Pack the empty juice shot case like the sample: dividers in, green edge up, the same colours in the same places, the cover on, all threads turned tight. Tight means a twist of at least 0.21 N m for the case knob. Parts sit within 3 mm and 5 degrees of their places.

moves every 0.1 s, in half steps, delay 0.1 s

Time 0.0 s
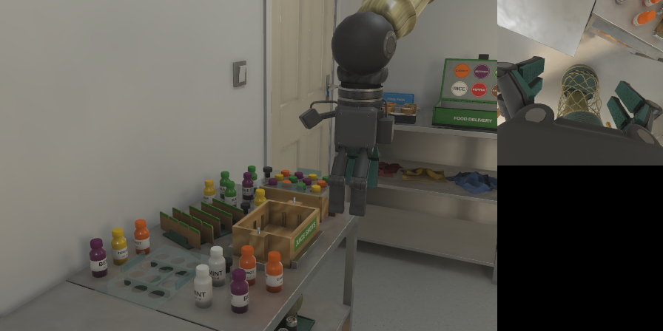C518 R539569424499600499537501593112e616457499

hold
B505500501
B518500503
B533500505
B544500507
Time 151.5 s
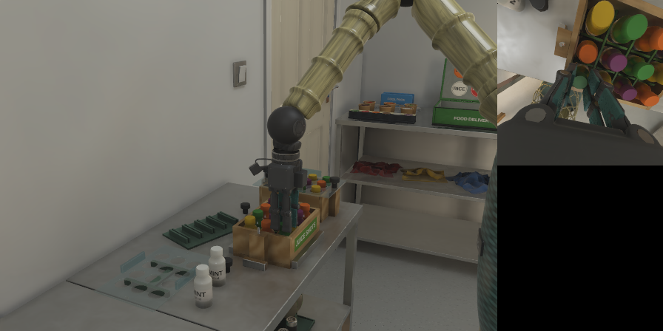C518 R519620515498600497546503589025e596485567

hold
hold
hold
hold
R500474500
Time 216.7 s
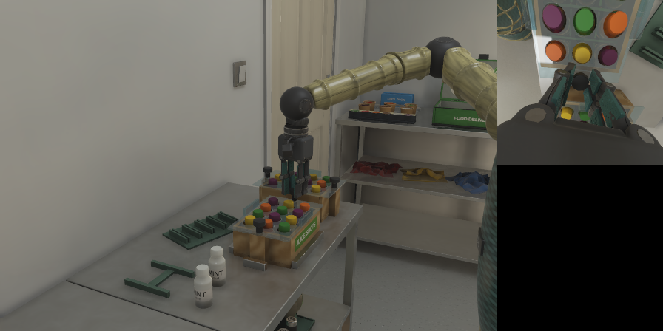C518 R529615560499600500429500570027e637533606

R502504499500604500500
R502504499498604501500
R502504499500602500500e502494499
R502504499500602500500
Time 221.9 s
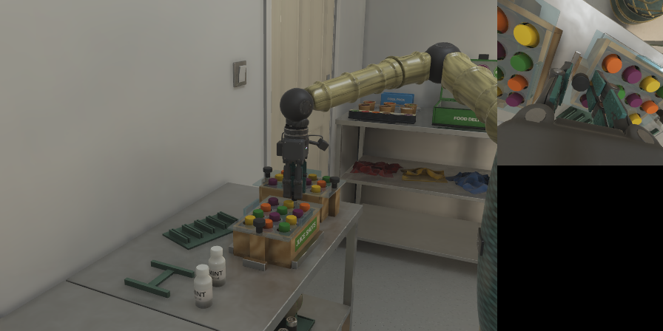C518 R529616560499600500488500401037e638538607

hold
R499498498500496500500
R499498498500500500484
hold
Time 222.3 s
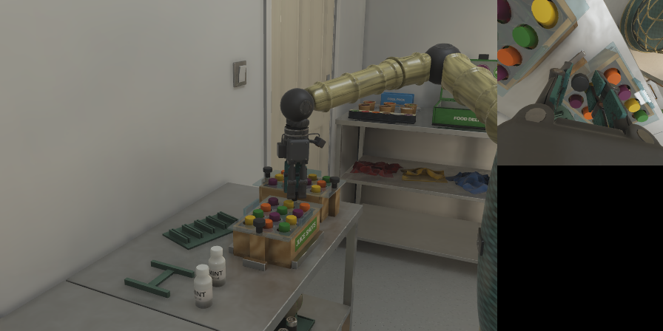C518 R529616560499600500510500401037e638538607

hold
hold
hold
R500500500500500500493
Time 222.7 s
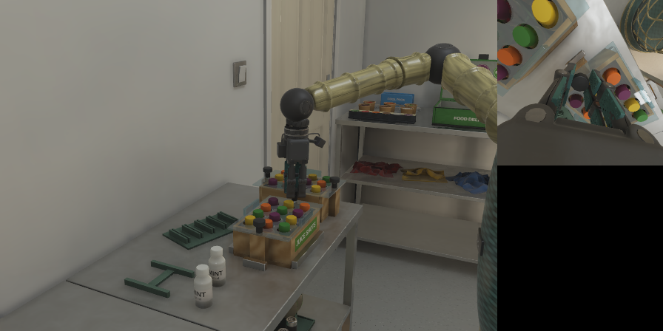C518 R529616560499600500510500401026e638538607

R500500500500500500504
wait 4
R499500498500542500500e498504501
R499500498500584500500
R500500500500600500500
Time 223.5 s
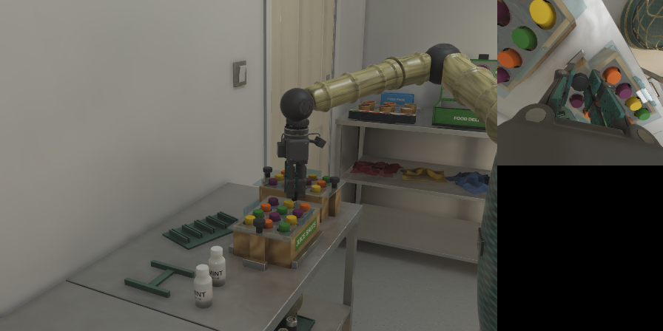C518 R529616560499600500498500400026e638539607

R500500500500602500500e499494498
R500500500500602500500
R500500500500600500500
R500500500500602500500e503498501
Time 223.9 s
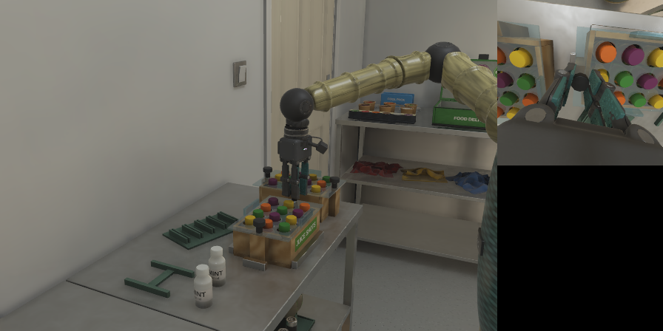C518 R529616560499600500424499435026e638536607

R500500500498602501500
R500500500498600501500
R500500500500600500500
R500500500500602500500e502496499
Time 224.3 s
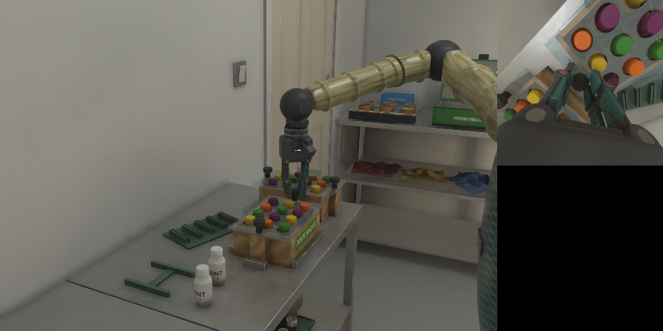C518 R529616560499600500400499505026e638535606

R502500499500602500500
R502500499500602500500
R502500499500602500500e499494498
R502500499500602500500
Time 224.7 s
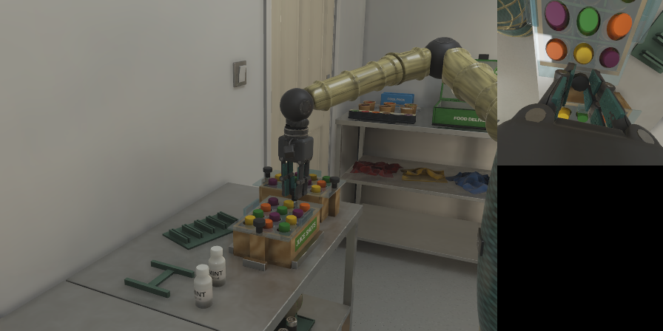C518 R529616560499600500432500573026e638534606

R502500499500600500500e499494498
R502500499500600500500
R502500499500602500500e499492498
R502500499500600500500
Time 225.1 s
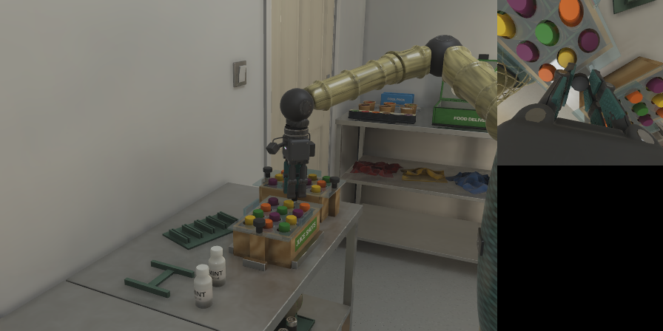C518 R529616560499600500492500600026e637532606

R502498499500602500500e498490496
R502498499500602500500
R502498499498600501500e501492497
R502498499498600501500
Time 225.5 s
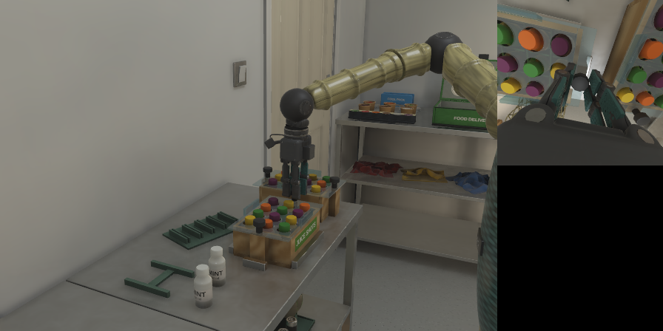C518 R529616560499600500570500572026e637529605

R502498499498600501500e501492497
R502498499500602500500
R500498500500602500500e501492497
R500498500500602500500
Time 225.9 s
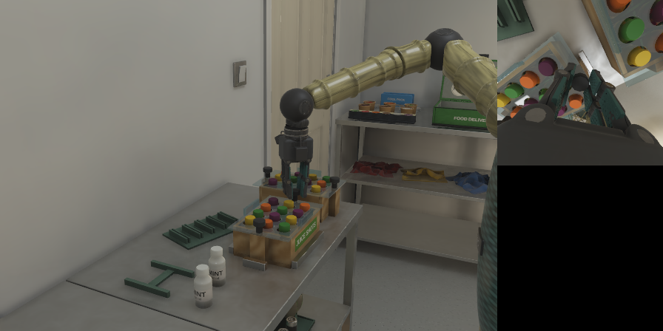C518 R529616560499600500599501514026e637527604

R500498500500600500500e501490497
R500498500501582502510
R502498499501544502500
hold
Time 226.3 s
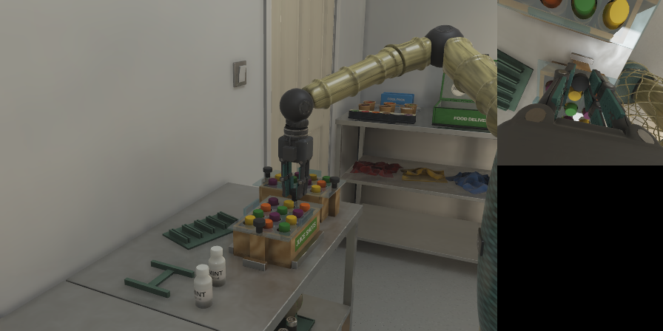C518 R529616560499600500582501443037e637525603

hold
R497500499500492500500
R499500498500476500500
R499500498500452500500
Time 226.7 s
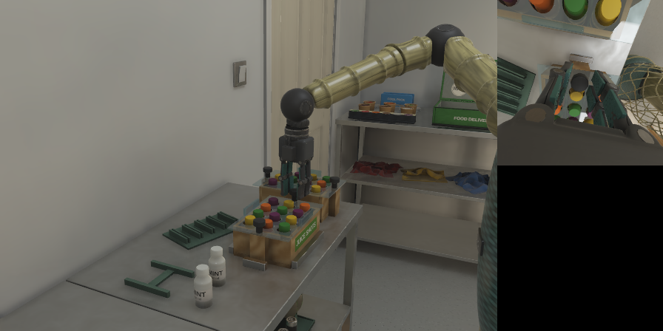C518 R529616560499600500584501445036e636525603

R500500500500424500500e503514505
R500500500500404500500
R502500499500398500500e503516505
R499498498502398499500
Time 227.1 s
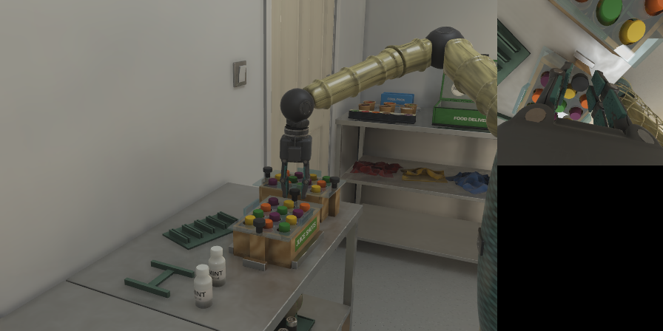C518 R529616560499600500600501492036e637527604

R499500498502398499500e499510503
R499500498500396500500
R502500499500396500500e505514504
R500498500502398499500
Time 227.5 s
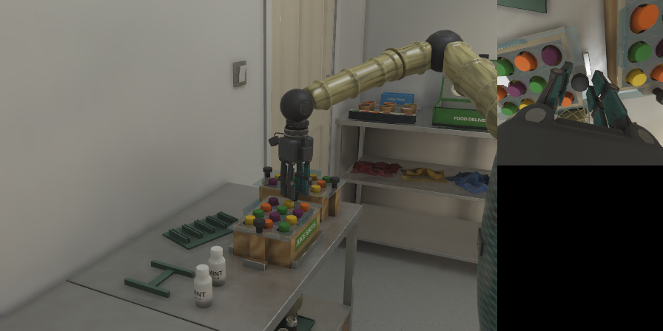C518 R529616560499600500570501571036e637530605

R499500498502398499500e500514504
R498498496500398500500
R501500497500396500500
R500498500500396500500e502510504
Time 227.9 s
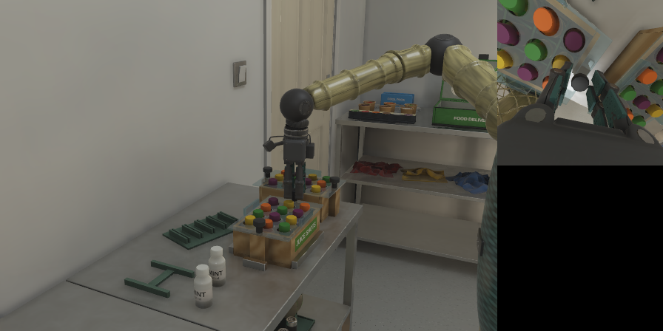C518 R529616560499600500501500600036e637532606

R499500498502396499500
R499500498502396499500
R501500497500398500500e501508502
R502498499500398500500
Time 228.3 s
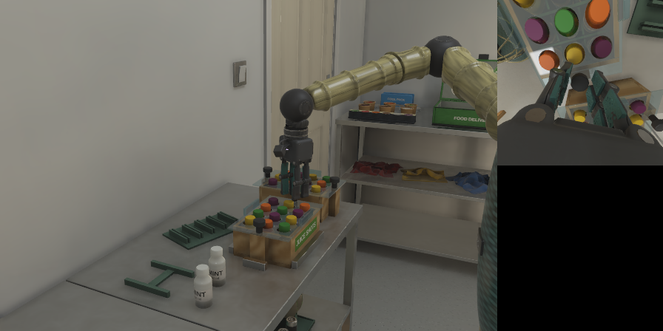C518 R529616560499600500430500572036e637534606

R502500499500396500500e505514504
R499498498500396500500
R499500498500396500500
R499498498500398500500e501508502
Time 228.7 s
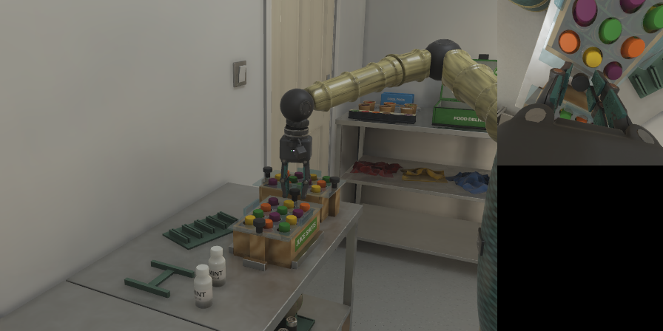C518 R530616560499600500401499512036e638535607

R500500500500398500500
R500500500501396502500
R500500500501396502500e504508503
R501498497502398499500
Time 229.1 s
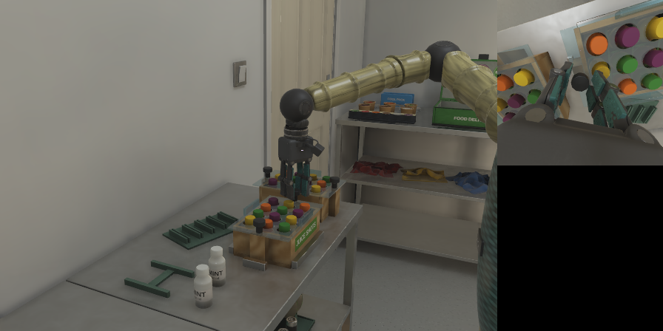C518 R529616560499600500427499432036e638537607

R499500498502398499500e499508503
R499500498500396500500
R502500499500406500500
R500498500500444500500
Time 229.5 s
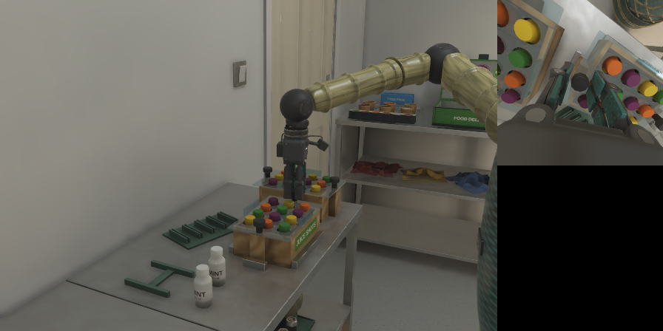C518 R529617560499600500494500400036e638538607

R499498498
hold
R499500498500500500484
hold
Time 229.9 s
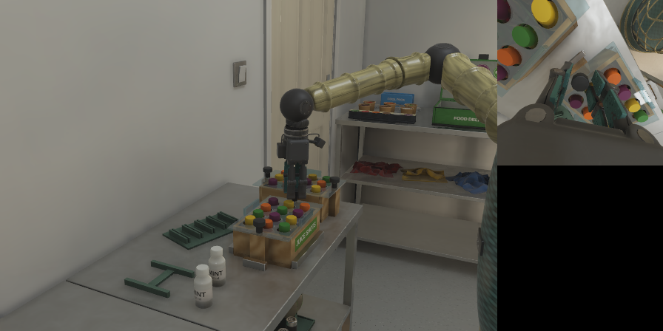C518 R529616560499600500510500401036e638538607

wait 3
R502498499500500500493
R502498499500500500504
hold
hold
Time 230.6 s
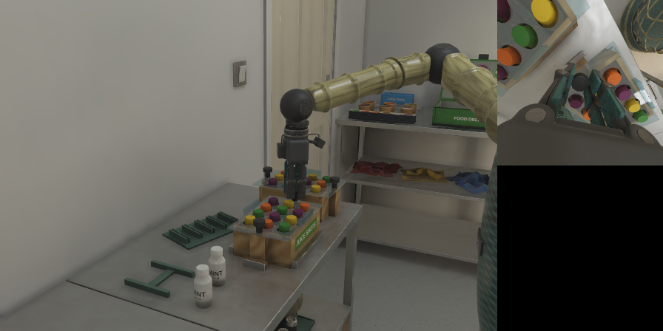C518 R529617560499600500510500401026e638538607

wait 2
R501498497500542500500e501506502
R501498497500586500500
R502498499500600500500
R501498497500600500500
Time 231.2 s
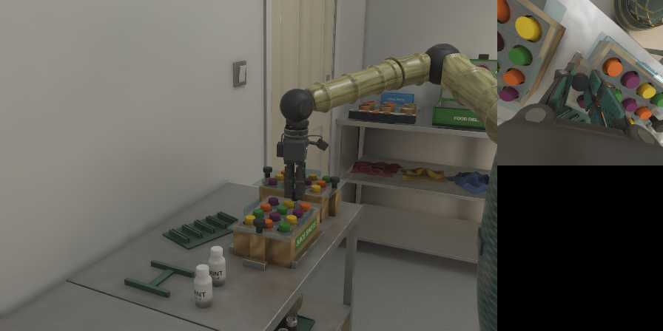C518 R529617560499600500462499408026e638538607

R501498497500602500500e499494498
R502498499500602500500
R502498499500604500500e503500501
R501498497500602500500
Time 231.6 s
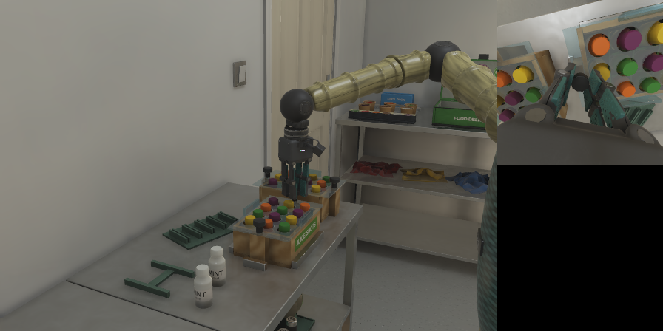C518 R529617560499600500408499460026e638537607

R499498498498600501500
R499498498498600501500e502494499
R499498498500602500500
R499498498500602500500e499494498
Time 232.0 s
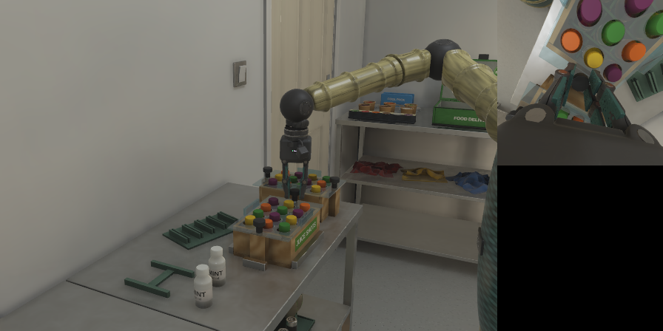C518 R529617560499600500406500534026e637535606

R499498498500602500500
R499498498500602500500
R499498498500600500500e502494499
R499498498500602500500
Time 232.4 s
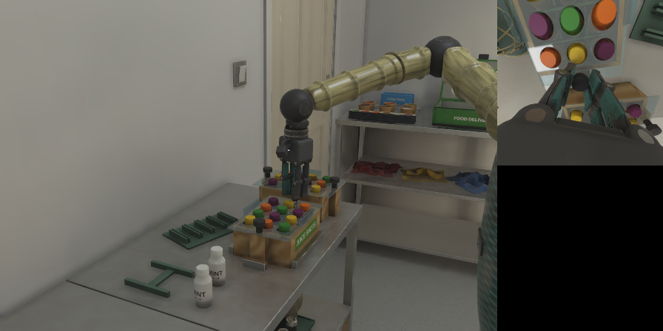C518 R529617560499600500455500589026e637533606

R500498500500600500500
R500498500500602500500e502494499
R500498500500602500500
R500498500501602502500
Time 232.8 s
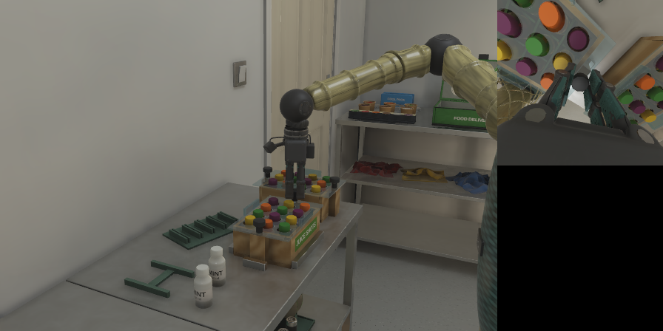C518 R529617560500600500520500598026e637532605

R500498500501600502500e502494499
R500496500500602500500
R500496500498602501500
R500496500498602501500e503488496
